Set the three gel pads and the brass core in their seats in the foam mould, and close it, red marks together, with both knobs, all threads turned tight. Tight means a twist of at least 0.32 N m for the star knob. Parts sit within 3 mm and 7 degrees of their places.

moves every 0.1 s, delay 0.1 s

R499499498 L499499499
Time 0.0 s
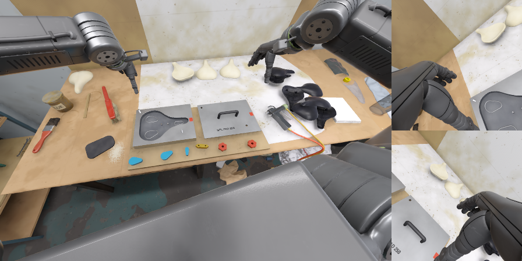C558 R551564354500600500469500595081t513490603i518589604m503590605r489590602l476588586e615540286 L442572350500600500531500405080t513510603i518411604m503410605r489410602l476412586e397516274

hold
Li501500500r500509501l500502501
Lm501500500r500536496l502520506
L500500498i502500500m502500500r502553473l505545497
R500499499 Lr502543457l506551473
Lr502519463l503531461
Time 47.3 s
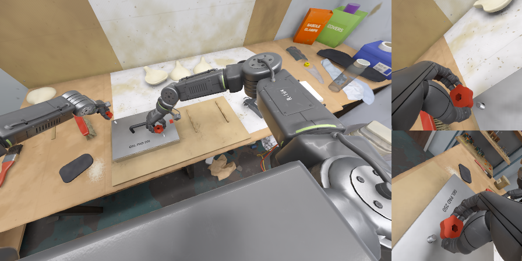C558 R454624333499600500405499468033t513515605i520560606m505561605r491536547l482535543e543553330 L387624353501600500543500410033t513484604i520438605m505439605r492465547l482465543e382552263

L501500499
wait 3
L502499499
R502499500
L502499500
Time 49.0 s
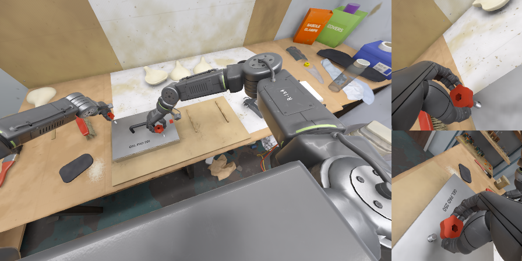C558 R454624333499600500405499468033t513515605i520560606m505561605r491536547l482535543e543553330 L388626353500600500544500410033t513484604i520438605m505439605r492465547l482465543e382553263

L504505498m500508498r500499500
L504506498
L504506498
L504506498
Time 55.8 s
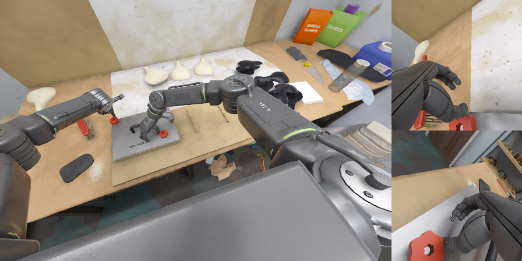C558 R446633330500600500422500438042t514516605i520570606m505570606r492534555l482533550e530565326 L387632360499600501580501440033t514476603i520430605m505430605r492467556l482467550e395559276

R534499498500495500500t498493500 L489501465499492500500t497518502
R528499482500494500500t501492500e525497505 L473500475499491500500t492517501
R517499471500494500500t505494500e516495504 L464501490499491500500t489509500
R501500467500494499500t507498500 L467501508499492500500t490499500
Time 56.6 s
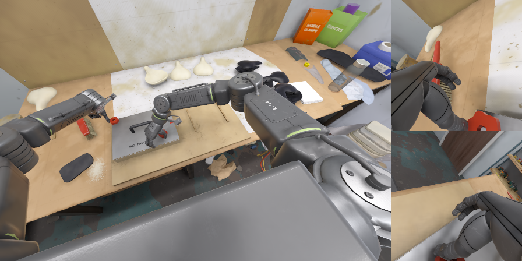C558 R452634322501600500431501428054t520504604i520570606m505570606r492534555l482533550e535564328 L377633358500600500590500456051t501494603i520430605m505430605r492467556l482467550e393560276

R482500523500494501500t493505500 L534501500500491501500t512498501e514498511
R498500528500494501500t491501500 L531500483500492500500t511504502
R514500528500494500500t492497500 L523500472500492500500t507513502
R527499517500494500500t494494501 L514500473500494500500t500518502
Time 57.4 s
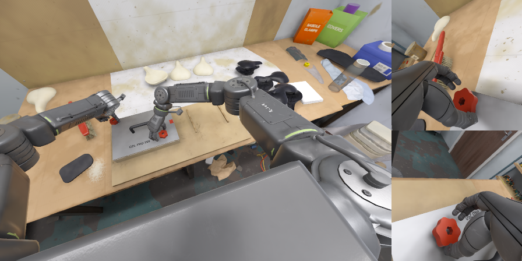C558 R455634331500600500440500420050t506508604i520570606m505570606r492534555l482533550e532567326 L388633353499600501595501469054t517497604i520430605m505430605r492467556l482467550e394559276

Rt506499500 Lt497494500
Rt503502500
hold
R503500493t500502500e502497501
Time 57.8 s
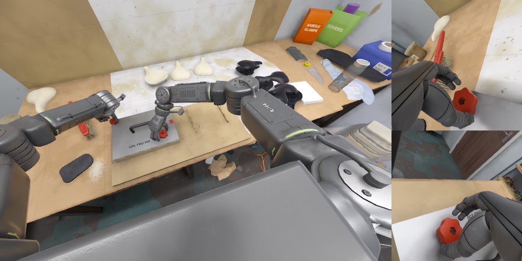C558 R456634331500600500440500420051t512507604i520570606m505570606r492534555l482533550e533567326 L388633353499600500595501468050t513493604i520430605m505430605r492467556l482467550e394559276

R507500483
R505499473t500502500
R496499468 Lt500498500
R483499471t503508501 L496499494
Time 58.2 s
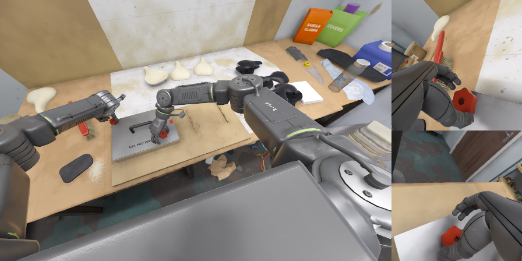C558 R457634326501600500440500420056t511502604i520570606m505570606r492534555l482533550e535566327 L388633353499600500595501468049t512492604i520430605m505430605r492467556l482467550e394559276

R471499481t500510501 L486501485
R468499497t497512501 L476503484500500499500
R471500515t493509500 L468503491
R484501527t492504499e474502492 L468502505
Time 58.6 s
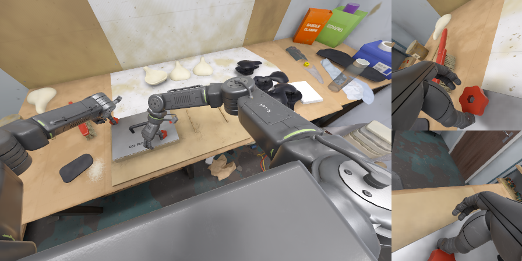C558 R449634322501600500440500420045t518513605i520570606m505570606r492534555l482533550e530567326 L384633350500600500595500468051t514494604i520430605m505430605r492467556l482467550e391559274

R501501532t494499499 L474501519t499495501
R518500526t499495500 L488499527t501494501
R530499516 L504498529
R533499500t502494500 L519498522t501500500e529504525
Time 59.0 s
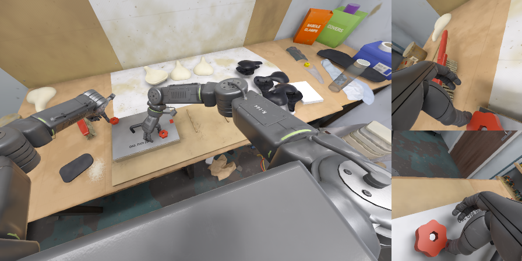C558 R450634330500600499440500420043t509514604i520570606m505570606r492534555l482533550e526567324 L376634355501600500595499468047t512490605i520430605m505430605r492467556l482467550e394561275

R529499484t506494501 L530498512
R517499471t508497501 L533498499t501504500
R502499465 L531499484t501508500
R486499468t507506500e489498499 L520500473t498512500
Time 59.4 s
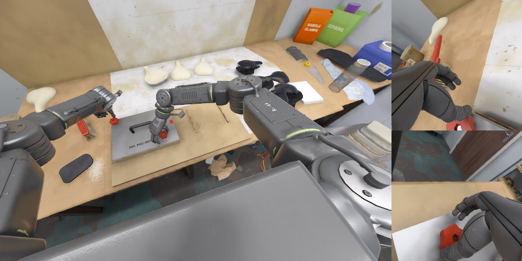C558 R457634326500600500440500420057t511501604i520570606m505570606r492534555l482533550e535566326 L384634359500600500595500468040t516483604i520430605m505430605r492467556l482467550e400561280

R473499478t504509500 L505500466t495512500
R470496487t500511500 L496496468t492510499
R476489492t496511500 L495489476t489506499
R491485503t493510500 L500485489t490502499
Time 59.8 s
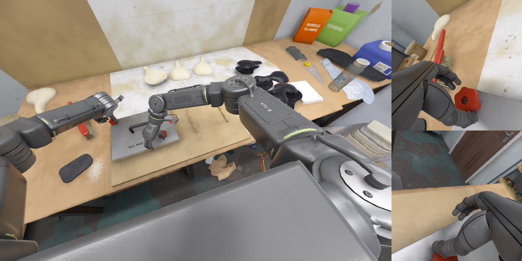C558 R450633320501600500440500420051t523506604i520570606m505570606r492534555l482533550e530566326 L386633350500600500595501469053t515496604i520430605m505430605r492467556l482467550e393559275

R512486521t493502500 L507486502t499497500e502491504
R527491533t495498500 L512491509t502495501e510492512
R530497536t497497500 L514497510e513494514
R523503527 L511503507e512499512
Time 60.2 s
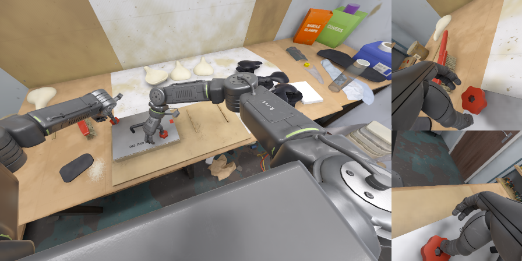C558 R453630327500600500440500420047t513511604i520570606m505570606r492534555l482533550e531564327 L388630351500600500595500468050t511493604i520430605m505430605r492467556l482467550e392556274

R513509515 L505508503e510503510
R506511506t500505500i499495500m500495499 L502510501t501496500i500505500m500505500e508507507
R502509501 L501509500
R501506499t500505500i500495500m500495500 L501506499t500496500i500505500m500505500
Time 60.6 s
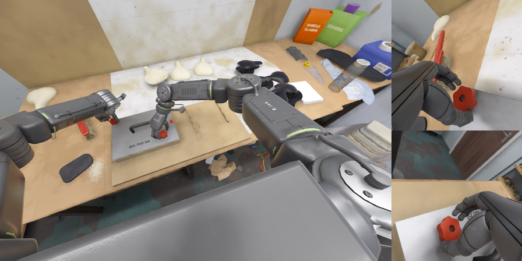C558 R457632332500600499440500420043t513512604i520567606m505568605r492534555l482533550e534565327 L390632352500600500595500469044t512490605i520433605m505433605r492467556l482467550e394556277

R501504499t499504500i500495500m500495500 L501503499t500496500i500505500m500505500
R501502499501507500500t499504500i500494500m501495500 L501501499500507500500t500496500i500505500m500505500
R501501499501520500500t500499500i500499500m501495500 L501501499500519500500t500496500i499500500m500501500
R501500499500532500500t500505499i500497499m500498499e525494505 L501500499500531500500t500495500i500499500m500499500
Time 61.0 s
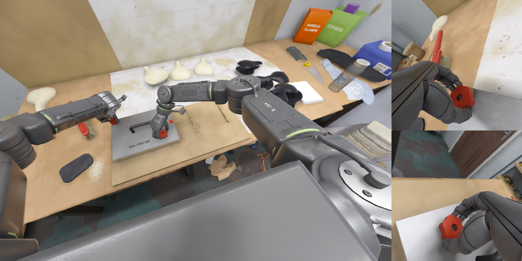C558 R457634332501600500437500422036t512515604i520563606m505563605r492534555l482533550e534566327 L390634352500600500594500465036t513486605i520437605m505437606r492467556l482467550e395557277

R501500500500539501500t502516497i499492498m499494498r500500498l500500498 L501500499500538500500t500494499i500504499m500503499r500500499
R501499500500542501500t503525493i498488497m499489496 L501499499500540500500t500485496i499511498m500509497r500500498l500500498e481492481
R501499500500543501500t503525493i498486497m499487496r500500497 L500499499500541500500t500476493i499514497m500514495r500500497
R500499501500543501500t503525493i498485497m499486496l501500498e509468506 L500499499500541500500t499475492i499514497m500514495l501500498
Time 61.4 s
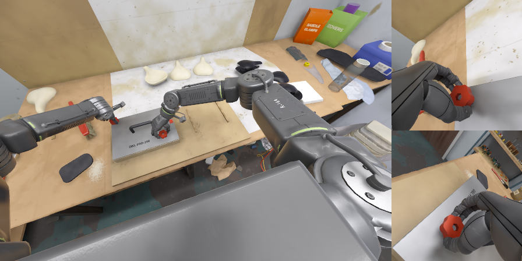C558 R457634332501600500411501455032t512518604i521562605m505563605r492534554l482533548e542563329 L390634352500600499572500430032t515483604i520438605m505438605r492467554l482467549e388555272

R501499501500542501500t504525493r500500498e501465505 L500499499501540500500t499475492i499514497m500514496r500500497l501500498
R501499500500542501500r500500498l501500498e501477503 L500499499501540500500t498475492i498514497
R501500500499542501500t507525492r500500498l500500498 L501499499500540500500r500500498l500500498
R501500501500543501500 L501499499500541500500t494476492r500500498l500500498
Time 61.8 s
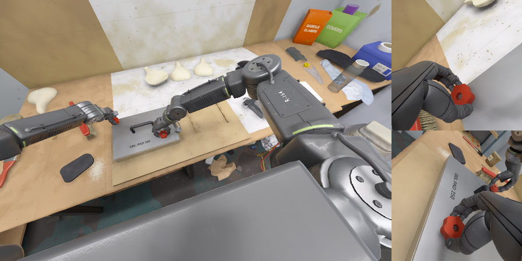C558 R458635332502600500400502500031t507518604i522560605m506563605r492534551l483533546e545554331 L390635353500600499534500406031t518482604i520438605m505439605r492467551l483467547e385554267

R501499503500544501500t513525493m499484495r500500498l500500498 L501499499500541500500
R501499504501541502500t516525493r500500498 L502499500501538500500t491477492i499516496r500500498l500499498
R502499504502533501500t518525492l500501498 L502499499501530500500t489477492r500499498
R503499504502525501500t520526492r500501498 L503499499501523500500t486476492
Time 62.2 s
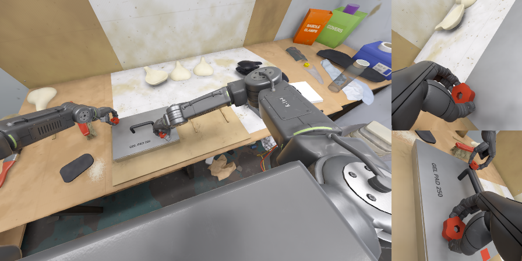C558 R457634332500600499410501543030t503518603i522559605m507563605r492534549l482533544e548561329 L390634353499600499491499400030t523481604i519437605m504440605r492467549l482467544e384553265

R502500499500494500500t522527491m497483494 L502499499500494500500t484476492l500499499e501497502
R502500499499487500500 Lt482476492r499499499
Rt521526491i495487496r500501499l500501500
Lt483474491i501514497l500499500
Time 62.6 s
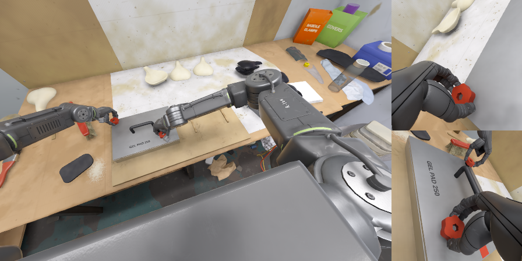C558 R457634332500600499409501542031t507519604i522561606m505563605r492535547l482534543e548563328 L389634352499600499492499400030t521483604i519439605m504441605r492466548l482466543e383554264

hold
L501499498500506500500
Ri497485496m499485495r499501500 L502499498499518501500i499512497r500499499
L501499498499530500500
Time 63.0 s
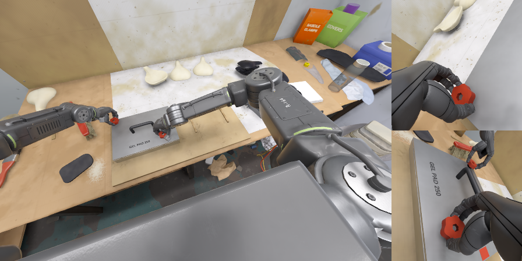C558 R457634332500600499408501540031t507518604i521561605m505563605r492535547l482535543e548562329 L389634352499600499492499400030t520483604i520439605m504441605r491465547l482465543e383553264

L502499498500539500500
L502499498501539499500
L502499498501533498500
R501499499500500500500 L501499498500498500500
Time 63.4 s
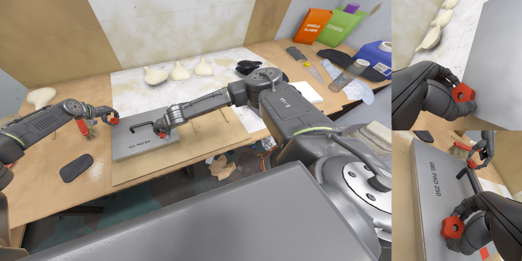C558 R457634332500600499408501540031t507518604i521561605m504562605r491536547l482535543e548562329 L389634352498600498456498410029t526481604i519438605m503442605r491464547l482465543e385561264

Lt479475491i501515497m503510496r500499500
hold
hold
hold
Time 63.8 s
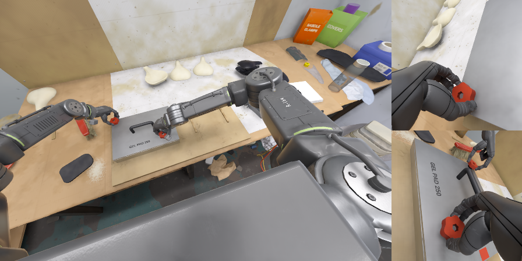C558 R457634332500600499408501538031t507518604i521561605m504562605r491536547l482535543e548561329 L389634352498600498464498407029t525481604i521438605m504441605r491464547l482465543e384561264

R501499498500498500500t515523493i497486496m500488496 L502498498500498500500t488478493i499511498m501509497
R501497498500495500500t507510499i498494499m500495499 L502496498500496500500t495491499i500505500m501504499
R501491498t500499500i500501500m500501500 L502491498500496500500t500501500i500499500m500499500
R502483498t500499500i500501500 L502483497i500499500m500499500
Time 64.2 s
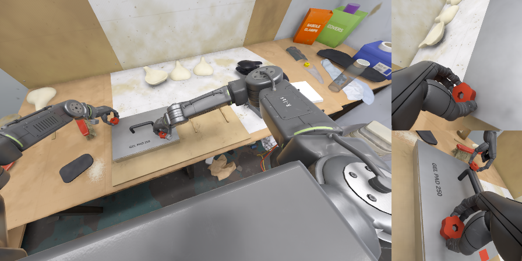C558 R457634332500600499406501535033t507517604i521561606m504563605r491536547l482535543e549561329 L389634352499600498467498406030t526482604i521437606m504441605r491464547l482465543e384560263

R509468496t501499500i500501500m500501500 L500468490t499502500i500499500m500499500e490478492
R518456492 L497454481t499500500e483472479
R528452488t502495500i500504500m500504500r500500501l500500501 L493449471t497504500i500497500m500497500r500500501l500500501e479469470
R532453487t503491500i500509500m501510500r500498505l500498504 L491452467t493509501i499492500m500491500r500502505l500502504
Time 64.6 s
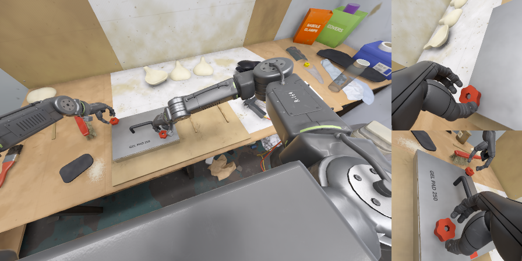C558 R460624331500600499406500534036t508516604i521563606m504565605r491536547l482535543e552555330 L388624349498600498468498405034t525484604i521436606m504439605r491464547l482465543e380554260

R529462488t504487501i499513500m501514500r500499504l500499503 L491462470t491513501i499487500m501486500r500501503l500501503
R523473491m501509500l501498504 L494473477t492511500i499490500m501488500r500501505l501502504
R514485494m501503499r501498503l501499503 L497485486t495506500i500496500r500501504l501501503
Rr501498503 Lt497503500
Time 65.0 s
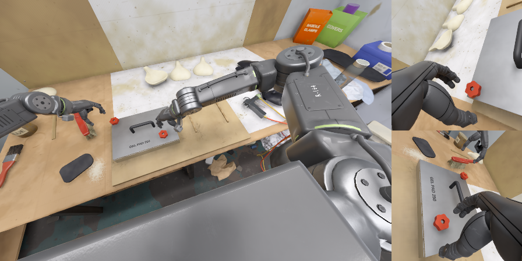C558 R469612328500600499406500534061t512503605i520576606m505577606r491535551l482533547e562547329 L385612341498600498468498405059t515496605i520423606m505425606r492465552l482467547e374547249

Rt501500500m500499500 Lt498501500
Rr500500501l500500501 L501498499r500500501l500500501
Rl500500501 L501498499r500500501
Rr500501501
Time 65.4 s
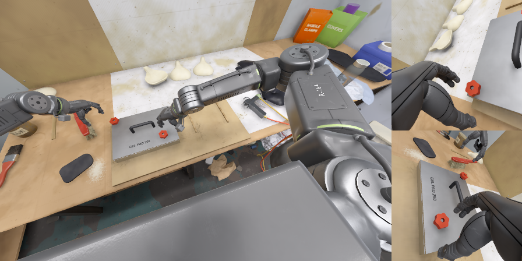C558 R470611327500600499406501534062t512502605i520576606m505576605r492533554l482533549e564546329 L385611339499600498468498405062t513498605i520424606m505424605r492466555l482467549e374546247

hold
hold
hold
hold
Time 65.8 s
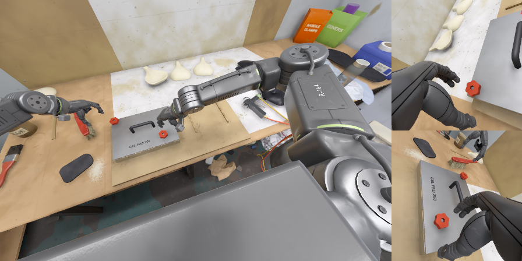C558 R470611327500600499406501534062t513502605i520576606m505576605r492534555l482533550e564546329 L385611339499600498468498405061t513498605i520424606m505424605r492466555l482467550e374546247

hold
hold
hold
hold
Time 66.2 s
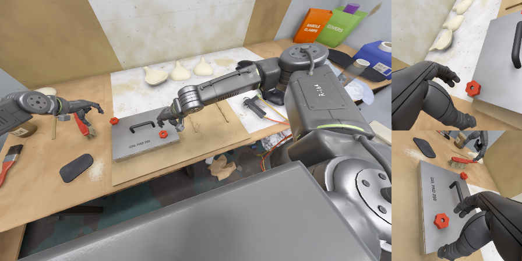C558 R470611327500600499406501534062t513502605i520576606m505576605r492534555l482533550e564546329 L385611339499600498468498405061t513498605i520424606m505424605r492466555l482467550e374546247

done
